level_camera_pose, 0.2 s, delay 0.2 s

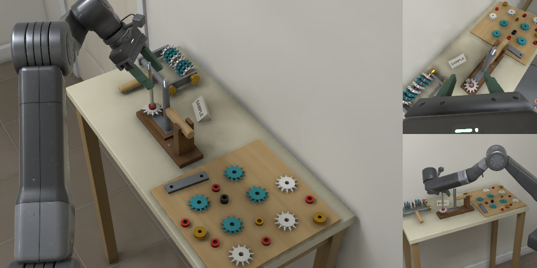R -125 948 1192, 60 79 -15, -24 0 -97, 66. Camera 1102, 0 70 72, 100 0 0
R469737548560579485476500403066

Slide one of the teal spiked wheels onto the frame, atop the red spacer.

R476723536558580481469499405066
